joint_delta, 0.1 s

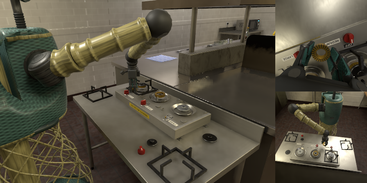R joints 118 40 50 121 -81 -62 -64, 624 -143 979, 1 0 -100, 71 70 1, 52. Torso joints 707. Base. Camera -172 -1105 1475, 61 70 -38, 75 -66 -3

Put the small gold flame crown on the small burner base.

R511556478485496484447490 B500500500
